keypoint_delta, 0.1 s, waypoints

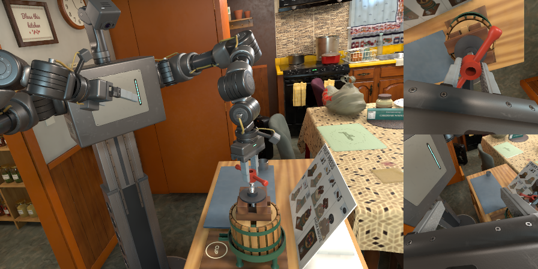R -264 148 760, 38 46 80, 91 -7 -40, 110. L 92 440 754, 0 100 0, -70 0 -72, 35. Base. Camera 1546, -5 35 93, 99 14 0

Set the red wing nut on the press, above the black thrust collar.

R500500501 L501517502524499525476500474
